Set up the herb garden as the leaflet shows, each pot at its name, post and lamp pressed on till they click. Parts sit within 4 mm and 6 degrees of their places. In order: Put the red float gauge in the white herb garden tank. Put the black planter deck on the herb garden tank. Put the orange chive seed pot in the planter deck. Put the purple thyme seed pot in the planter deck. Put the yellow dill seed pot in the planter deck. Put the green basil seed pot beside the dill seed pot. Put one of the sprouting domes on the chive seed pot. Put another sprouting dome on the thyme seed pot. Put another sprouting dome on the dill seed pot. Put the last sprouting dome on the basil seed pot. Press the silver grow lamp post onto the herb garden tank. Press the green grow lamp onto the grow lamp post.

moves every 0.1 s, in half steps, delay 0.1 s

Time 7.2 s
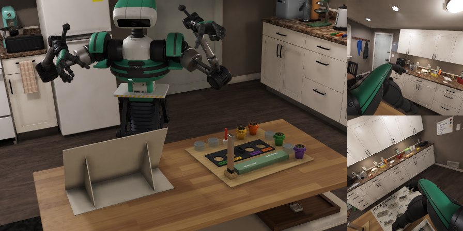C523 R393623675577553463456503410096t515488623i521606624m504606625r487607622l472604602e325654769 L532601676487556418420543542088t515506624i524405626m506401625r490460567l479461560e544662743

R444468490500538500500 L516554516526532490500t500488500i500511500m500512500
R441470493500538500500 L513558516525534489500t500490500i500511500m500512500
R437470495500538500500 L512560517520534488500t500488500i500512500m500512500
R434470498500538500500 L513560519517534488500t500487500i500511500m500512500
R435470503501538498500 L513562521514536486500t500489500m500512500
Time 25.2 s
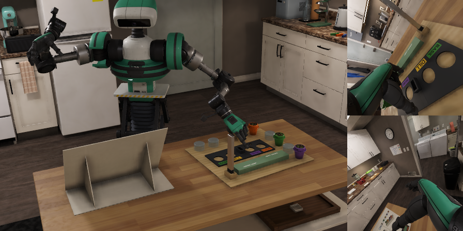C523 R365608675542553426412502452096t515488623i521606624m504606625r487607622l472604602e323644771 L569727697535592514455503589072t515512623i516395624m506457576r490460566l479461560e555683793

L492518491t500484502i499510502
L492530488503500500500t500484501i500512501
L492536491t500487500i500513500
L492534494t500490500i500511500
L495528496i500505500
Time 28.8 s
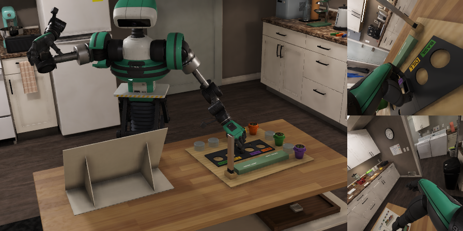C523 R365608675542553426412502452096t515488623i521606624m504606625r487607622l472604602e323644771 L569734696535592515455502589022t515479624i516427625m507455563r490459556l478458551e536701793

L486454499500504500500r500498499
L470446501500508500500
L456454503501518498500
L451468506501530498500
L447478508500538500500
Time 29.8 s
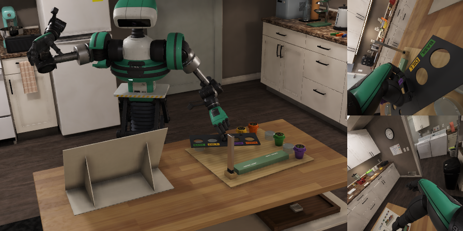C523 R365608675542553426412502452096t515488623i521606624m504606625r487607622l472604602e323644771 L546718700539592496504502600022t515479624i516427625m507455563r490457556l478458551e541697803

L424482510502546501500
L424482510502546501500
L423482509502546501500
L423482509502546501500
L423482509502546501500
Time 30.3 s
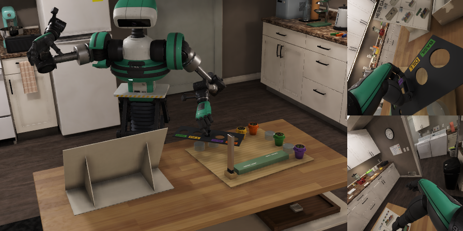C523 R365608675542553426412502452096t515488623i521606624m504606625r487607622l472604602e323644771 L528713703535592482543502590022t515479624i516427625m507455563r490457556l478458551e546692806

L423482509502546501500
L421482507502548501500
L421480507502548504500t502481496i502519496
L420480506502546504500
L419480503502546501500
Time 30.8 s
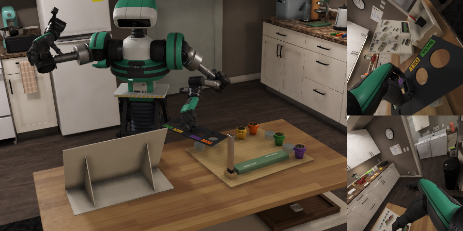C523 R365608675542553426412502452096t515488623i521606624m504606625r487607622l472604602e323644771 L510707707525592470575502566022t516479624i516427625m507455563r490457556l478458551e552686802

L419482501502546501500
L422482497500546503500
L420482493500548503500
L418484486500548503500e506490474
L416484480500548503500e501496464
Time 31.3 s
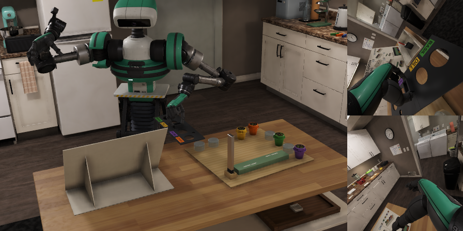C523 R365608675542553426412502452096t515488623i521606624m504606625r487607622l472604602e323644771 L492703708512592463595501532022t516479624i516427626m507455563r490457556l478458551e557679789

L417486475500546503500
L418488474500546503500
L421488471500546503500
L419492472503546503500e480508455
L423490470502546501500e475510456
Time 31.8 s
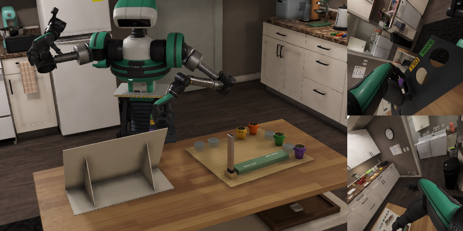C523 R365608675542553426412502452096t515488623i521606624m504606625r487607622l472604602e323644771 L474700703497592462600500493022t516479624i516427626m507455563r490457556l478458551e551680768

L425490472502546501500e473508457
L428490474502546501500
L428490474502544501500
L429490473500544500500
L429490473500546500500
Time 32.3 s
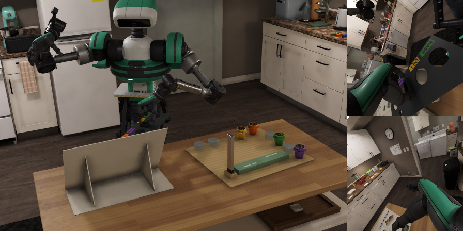C523 R365608675542553426412502452096t515488623i521606624m504606625r487607622l472604602e323644771 L456697697482593467589500454022t516479624i516427626m507455563r490457556l478458551e534683748

L429490473500546500500
L429490473500546500500e465480461
L429490473500544500500e462474461
L431490471499544502500
L432492472499544502500
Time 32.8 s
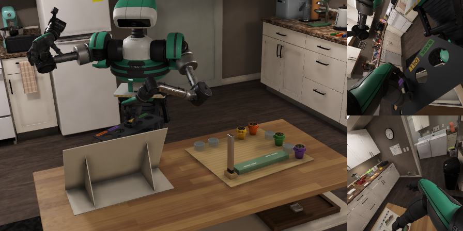C523 R365608675542553426412502452096t515488623i521606624m504606625r487607622l472604602e323644771 L438694692470592476564500423022t516479624i516427626m507455563r490457556l478458551e514678733

L436500473500544500500
L444508474498542499500
L452530476498534499500
L461564481500518500500
L473584485
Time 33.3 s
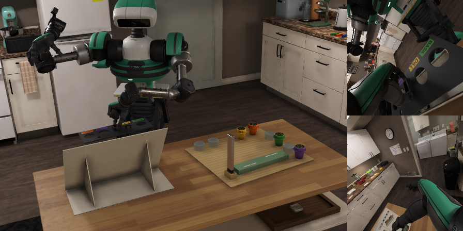C523 R365608675542553426412502452096t515488623i521606624m504606625r487607622l472604602e323644771 L425699688465593486536500407022t516479624i516427626m507455563r490457556l478458551e495671727

L486582489
L494560492
L497532495
hold
hold
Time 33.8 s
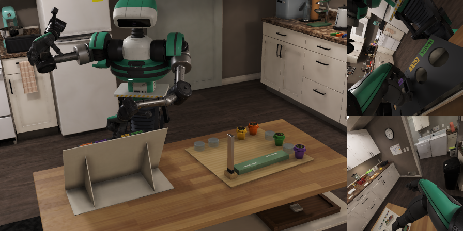C523 R365608675542553426412502452096t515488623i521606624m504606625r487607622l472604602e323644771 L424711687465593486537500407022t516479624i516427626m507455563r490457556l478458551e493675729

L495504493
hold
hold
hold
L497504495
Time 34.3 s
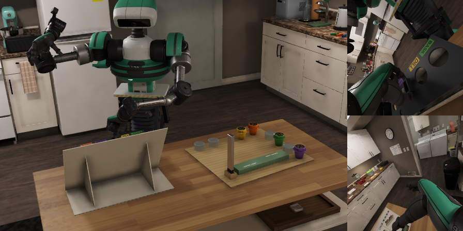C523 R365608675542553426412502452096t515488623i521606624m504606625r487607622l472604602e323644771 L424712687465593486537500407022t516479624i516427626m507455563r490457556l478458551e494675729

hold
hold
hold
L495502491503500503500t500481496i502520495
L494504485509500505500
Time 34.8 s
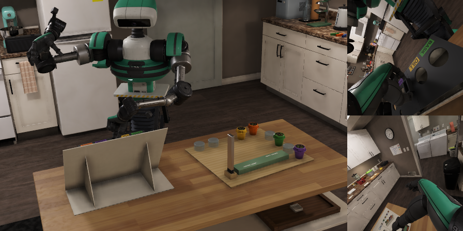C523 R365608675542553426412502452096t515488623i521606624m504606625r487607622l472604602e323644771 L424712687464592486537501407022t516479624i515427626m507455563r490457556l478458551e494675729

L493506481512502505500
L493510484512502505500e528500500
L495510488e540504502
L496514492e549510504
L497514495e550514505
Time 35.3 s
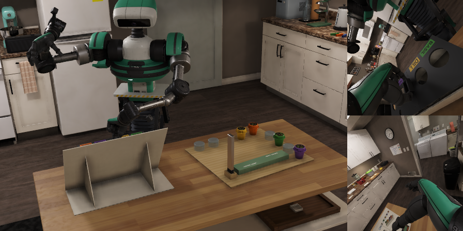C523 R365608675542553426412502452096t515488623i521606624m504606625r487607622l472604602e323644771 L424713686462592493536508407023t515479625i515428625m507455563r490457556l478458551e491672728

L497516495
L495514493
L494514492502500501500
L492514491
L492514488499500502500
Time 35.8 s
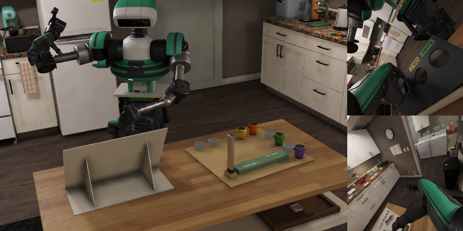C523 R365608675542553426412502452096t515488623i521606624m504606625r487607622l472604602e323644771 L424716686461592493536508407023t515479625i515428625m507455563r490457556l478458551e491673728

L493514489494500501500
L495514493490500500500
L495514496490500500500
L494514498494500501500
L495514496
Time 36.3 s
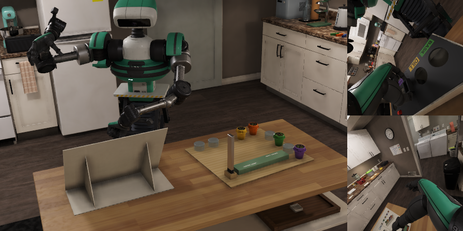C523 R365608675542553426412502452096t515488623i521606624m504606625r487607622l472604602e323644771 L424719686461591487536502407023t516479625i515428625m507455563r490457556l478458551e493675729

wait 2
L495506493500500500500t500485496i502516496
L495508493t500494499i501506499
L495506493t500501500i500499500
Lt500501500
Lt500501500i500498500
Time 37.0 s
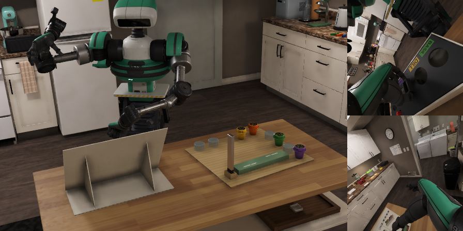C523 R365608675542553426412502452096t515488623i521606624m504606625r487607622l472604602e323644771 L424719686461591487536502407026t515481625i515425626m507455563r490457556l478458551e494675729

Lt500502500i500498500
Lt500505500i500495500m500500501r500501501l500500501
Lt500510500i500491500m500501505r500502504l500501504
Lt500508500i500493500m500502507l501503504
Lm500502508r500501507l500501504
Lt500501500m500500506r500501505
L495490493t500504500i500495500m499499504r500500504l500500502
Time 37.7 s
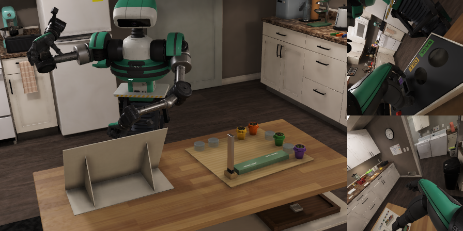C523 R365608675542553426412502452096t515488623i521606624m504606625r487607622l472604602e323644771 L424719686461591487536502407038t515490625i515417626m507458571r490459562l478460555e494676729

L495466493t500507500i500492500r500500502
L497444495496500505500r500500502l501500502
L498434496490500510500m500500501
L503434500482500519500l500500502
L506438502475502524500
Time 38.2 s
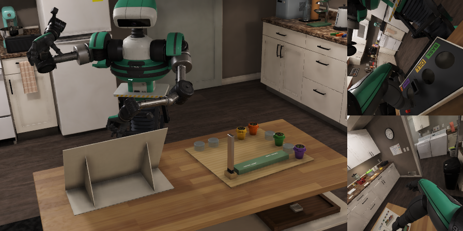C523 R365608675542553426412502452096t515488623i521606624m504606625r487607622l472604602e323644771 L424707687458589482536498407049t515497625i515409626m506456574r490460566l479460558e499675729

L512438505471500528500e608522530
L516432503467498530500
L525426498464494530500
L532420493463490529500
L543418489466484526500l501501501
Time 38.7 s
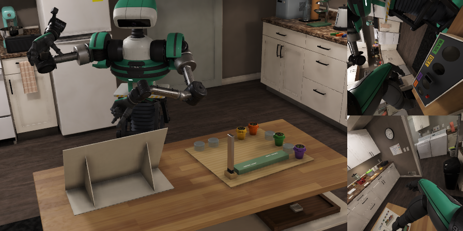C523 R365608675542553426412502452096t515488623i521606624m504606625r487607622l472604602e323644771 L429688687440568458541480411050t515497625i515409626m506456574r490460566l478460559e517678734

L551418488467480524500
L564420488467476522500
L573424487469472521500
L584430486471466520500
L590436486476462519500
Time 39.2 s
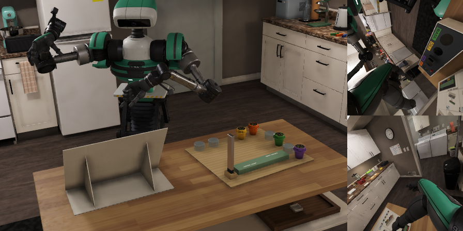C523 R365608675542553426412502452096t515488623i521606624m504606625r487607622l472604602e323644771 L445666684441539429562466430050t515497625i515409626m506456574r490460566l479461560e537677745

L594444487480460517500
L598452488484458516500e594486619
L599462491489456514500e577496623
L600470492491456514500e556512624
L603478492496454515500
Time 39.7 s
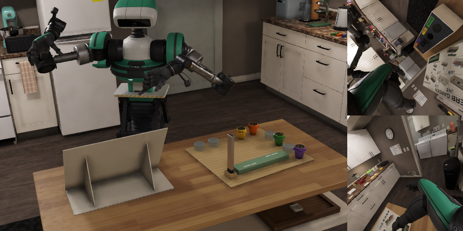C523 R365608675542553426412502452096t515488623i521606624m504606625r487607622l472604602e323644771 L472652683467519408587468462050t515497625i515409626m506456574r490460566l479461560e554674765

L607488493501452514500
L610500495506452515500
L611512498509452518500
L610520502512452517500
L609526507514452517500
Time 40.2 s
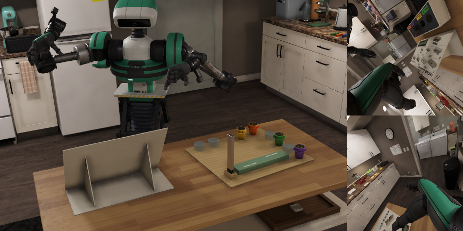C523 R365608675542553426412502452096t515488623i521606624m504606625r487607622l472604602e323644771 L502649684502518402598481498050t515497625i515409626m506456574r490460566l479461560e554683784

L607532508516454518500
L606540513516454521500
L604546519518456522500
L600550523518456522500
L598554526518456522500
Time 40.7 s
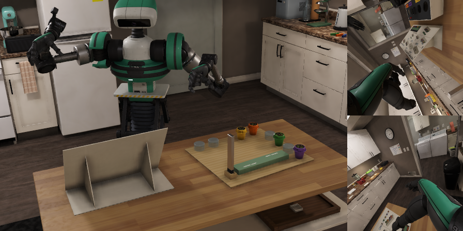C523 R365608675542553426412502452096t515488623i521606624m504606625r487607622l472604602e323644771 L531657689532532411594496533050t515497625i515409626m506456574r490460566l479461560e546693798

L595558529519456524500
L594562534521458525500
L591566541521458525500
L585568547519458524500
L579568552518458525500
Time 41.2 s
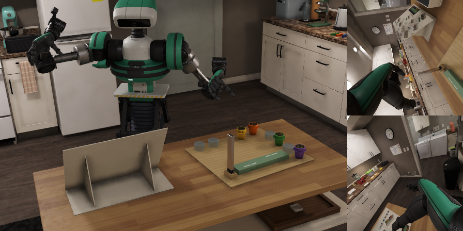C523 R365608675542553426412502452096t515488623i521606624m504606625r487607622l472604602e323644771 L556671700552552432576507564050t515497625i515409626m506456574r490460566l479461560e537698808

L576570555518460525500
L576572558518460525500
L571570561518460525500
L563568565516460524500
L553566570516460524500
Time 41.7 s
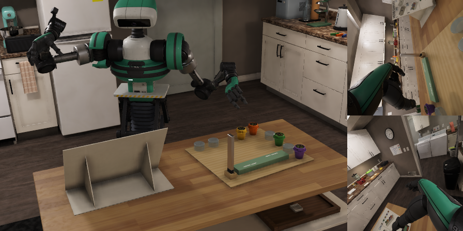C523 R365608675542553426412502452096t515488623i521606624m504606625r487607622l472604602e323644771 L576688717557572460548511587050t515497625i515409626m506456574r490460566l479461560e528701816

L547564575514458524500
L543564577514458524500
L541566578515460523500
L538560570515462523500
L531554557512466520500e494502501
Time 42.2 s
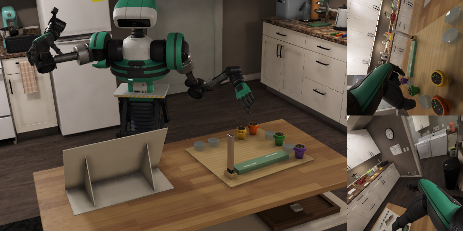C523 R365608675542553426412502452096t515488623i521606624m504606625r487607622l472604602e323644771 L588705738549586488513507599050t515497625i515409626m506456574r490460566l479461560e519702823

L522552539508474515500e494504498
L511558525e489502501
L503550513
L497528503
hold
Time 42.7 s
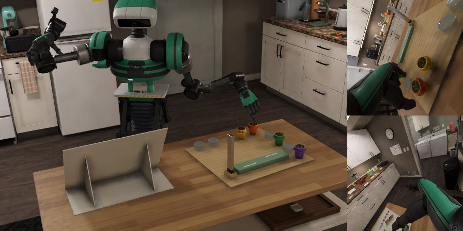C523 R365608675542553426412502452096t515488623i521606624m504606625r487607622l472604602e323644771 L593717747541591498497503600050t515497625i515409626m506456574r490460566l479461560e514704824

L495502496
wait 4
L497500497
hold
hold
hold
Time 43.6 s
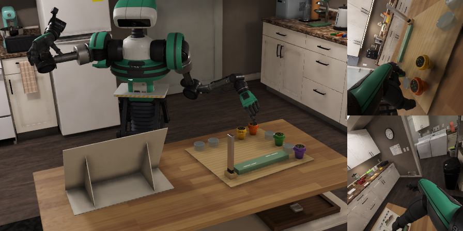C523 R365608675542553426412502452096t515488623i521606624m504606625r487607622l472604602e323644771 L593717747542591498497503600050t515497625i515409626m506456574r490460566l479461560e514704824

L494514495503500500500t500496500i500504500
L494526495
L494534495t500496500i500504500
L495536496t500496500i500504500
L495532496i500504500
L495526496t500497500i500504500
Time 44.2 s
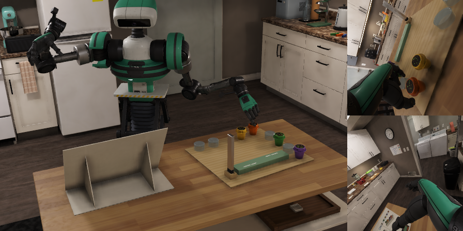C523 R365608675542553426412502452096t515488623i521606624m504606625r487607622l472604602e323644771 L593724747542591499497502600042t515492625i515415626m506456574r490460566l479461560e512704824

L495516496t500497500i500505500
Lt500497500i500505500
Lt500497500i500505500
Lt500497500i500505500
Lt500497500i500505500
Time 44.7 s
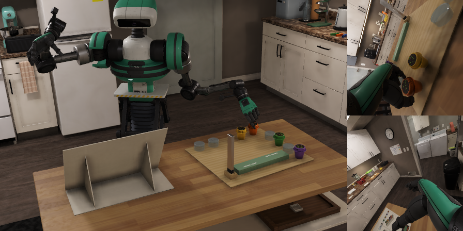C523 R365608675542553426412502452096t515488623i521606624m504606625r487607622l472604602e323644771 L593726747542591499497502600034t515488625i515422626m506456574r490460566l479461560e511704824

Lt500496500i500505500
Lt500496500i500506500
Lt500495500i500506500
Lt500498499i500503499
Lt501492499i501507498m500500498r500500499l500499498
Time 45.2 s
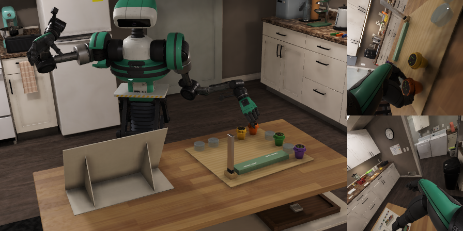C523 R365608675542553426412502452096t515488623i521606624m504606625r487607622l472604602e323644771 L593726747542591499497502600028t515485625i515427626m506457574r490460566l479461560e511704824

Lt501487498i502512497m500500497r500500497l501500497
Lt501486498m500500497l501500497
Li501513498m500500497r500500497l501500497
L495490496t500488499i500512498m500500497r500500497
L495470496t500489499i500511498m500500497l500500498
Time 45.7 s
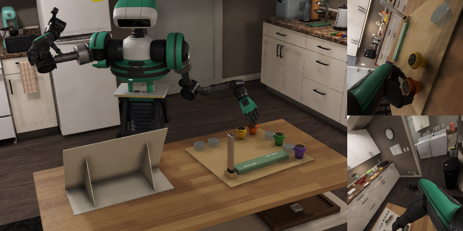C523 R365608675542553426412502452096t515488623i521606624m504606625r487607622l472604602e323644771 L593726747542591499497502600027t515484624i515428625m506456570r490460562l479461556e511704824

L497442497t500490499m500500497r500500497l500500498
L497418497i502510498m500500497l500500498
L491404492t501490499m500500497r500499497l500499498e560484487
L480396483i501509499m500500497l500499498e563484480
L459410468503508500500t500491499r500499498
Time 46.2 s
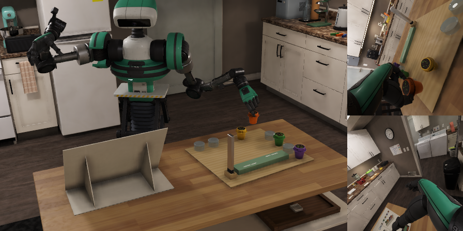C523 R365608676542553426412502452096t515488623i521606624m504606625r487607622l472604602e323644771 L592705746542591499497502600027t515484624i516428625m506456565r490459558l479460552e521702822

L439440452503520500500m500499498l500499499
L419472438502528501500i501509498r499499499l500499499
L408490429500530500500t501491499
L403498425500530500500r499499499l500499499
L402500424500530500500
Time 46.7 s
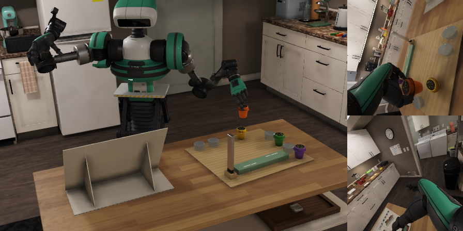C523 R365608675542553426412502452096t515488623i521606624m504606625r487607622l472604602e323644771 L572696731541591491519502598028t515484625i515428625m506455563r490458556l478459551e528701818

L402498424500530500500
L400498423500530500500
L400500423500530503500
L400500423500530503500
L402498421500530500500
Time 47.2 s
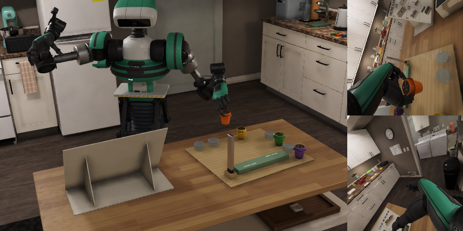C523 R365608675542553426412502452096t515488623i521606624m504606625r487607622l472604602e323644771 L548696713537591481543501590028t515484625i515428625m506455563r490458556l478458551e535700807

L400498420500530500500
L400498420499532502500
L399498421499532502500
L399498421499530502500e504496441
L397498420500530503500
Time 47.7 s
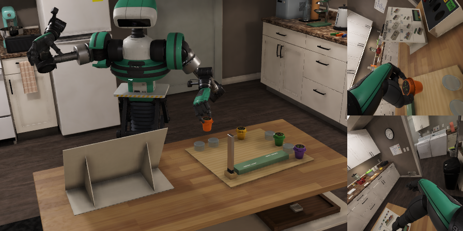C523 R365608675542553426412502452096t515488623i521606624m504606625r487607622l472604602e323644771 L525695694532590472565500576028t515484625i515428625m506455563r490458556l478458551e542696788

L395498423499532504500
L390500429497532503500
L384502443497532503500
L380504460497532503500
L374506476499532504500e472512474
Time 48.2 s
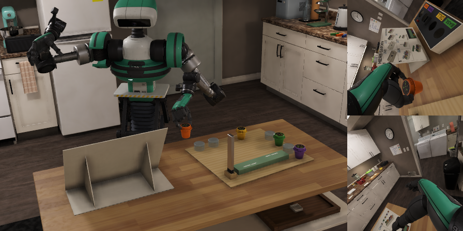C523 R365608675542553426412502452096t515488623i521606624m504606625r487607622l472604602e323644771 L499695680524590465582500557028t515484625i515428625m506455563r490458556l478458551e538693767

L372508488500530503500e468514482
L371508492500530503500e469514484
L373508493500530503500
L376512493500530503500
L376512493500530503500
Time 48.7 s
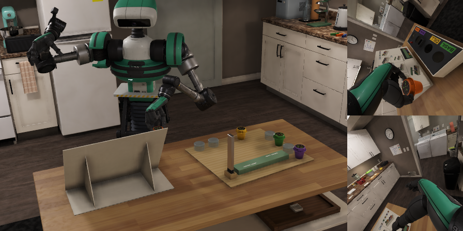C523 R365608675542553426412502452096t515488623i521606624m504606625r487607622l472604602e323644771 L468697678514591460594500534028t515484625i515428625m506455563r490458556l478458551e524695755

L377512494500530503500
L377510494500530503500t499491499r500499500
L377510494500530503500
L376510493500530503500e457502486
L376510493500530503500e455500486
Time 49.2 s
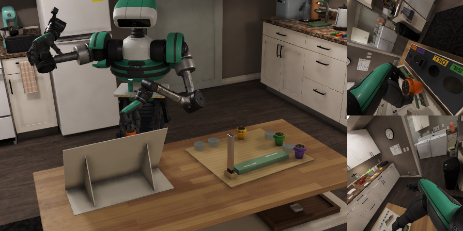C523 R365608675542553426412502452096t515488623i521606624m504606625r487607622l472604602e323644771 L438699678503591459600500509028t514484624i515428625m506455563r490457556l478458551e507694745

L376510493499530502500e455496486
L376510493499530502500e467482478
L376510493500530503500e481464466
L381512493500530503500e493452461
L391514490500530503500e490456468
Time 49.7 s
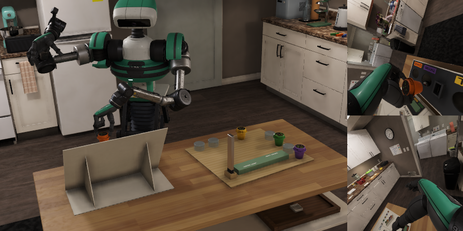C523 R365608675542553426412502452096t515488623i521606624m504606625r487607622l472604602e323644771 L407701677493591459599500483028t514484624i515428625m506455563r490457556l478458551e491684734

L411522491500524503500e489478485
L435534490
L460536492
L479522493500502503500
Lt502491499
